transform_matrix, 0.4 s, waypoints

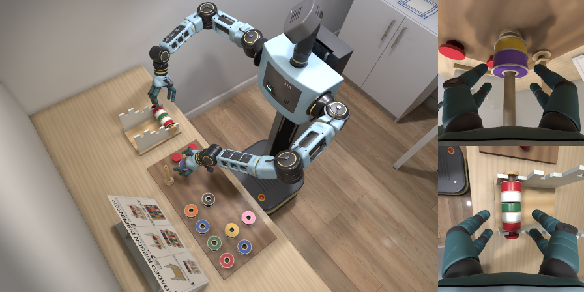R 470 -377 152, 24 33 -91, 97 0 26, 66, tips 19 -41 131, 19 41 131, -19 41 131, -19 -42 131. L 560 -72 88, 33 -54 -77, 85 53 0, 73, tips 19 44 131, 19 -45 131, -19 -43 131, -19 43 131. Base. Camera 860 524 1333, -33 -40 -86, -81 59 4
right matrix: -0.085 0.967 0.241 0.470 0.943 0.000 0.333 -0.377 0.322 0.255 -0.912 0.152; gripper: 0.066; thumb: 0.019 -0.041 0.131; index: 0.019 0.041 0.131; middle: -0.019 0.041 0.131; ring: -0.019 -0.042 0.131
left matrix: -0.411 0.848 0.334 0.560 0.655 0.530 -0.539 -0.072 -0.634 -0.003 -0.773 0.088; gripper: 0.073; thumb: 0.019 0.044 0.131; index: 0.019 -0.045 0.131; middle: -0.019 -0.043 0.131; ring: -0.019 0.043 0.131
base: 0.000 0.000 0.000

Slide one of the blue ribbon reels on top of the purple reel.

right gripper: 0.067; middle: -0.019 0.042 0.131
left matrix: -0.430 0.833 0.349 0.543 0.644 0.554 -0.528 -0.018 -0.633 -0.003 -0.774 0.098; gripper: 0.072
